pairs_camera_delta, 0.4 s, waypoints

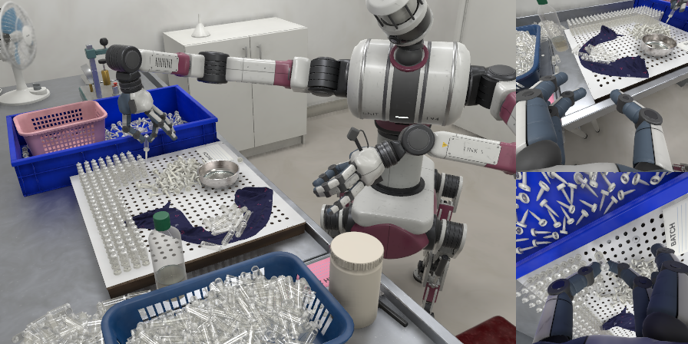R -325 -99 1383, 12 86 49, 99 -16 3, 4, tips 0 -9 142, 23 77 145, 0 13 146, -23 85 142. L 147 32 1110, -88 44 17, -1 -38 92, 36, tips 0 22 145, 23 -58 147, 0 -32 147, -23 -88 140. Camera 676, -4 -88 -48

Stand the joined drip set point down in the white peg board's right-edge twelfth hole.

R: position x=-2 y=+1 z=+3 rotation rx=+0.0 ry=-1.0 rz=-0.4 grip=-4 thumb thumb_x=+0 thumb_y=+22 thumb_z=-13 index index_x=+0 index_y=+0 index_z=+0 middle middle_x=+0 middle_y=-38 middle_z=-23 ring ring_x=+0 ring_y=+0 ring_z=+0 | L: position x=+0 y=+0 z=+0 thumb thumb_x=+0 thumb_y=+0 thumb_z=+0 index index_x=+0 index_y=+1 index_z=+0 middle middle_x=+0 middle_y=+0 middle_z=+0 ring ring_x=+0 ring_y=+0 ring_z=+0
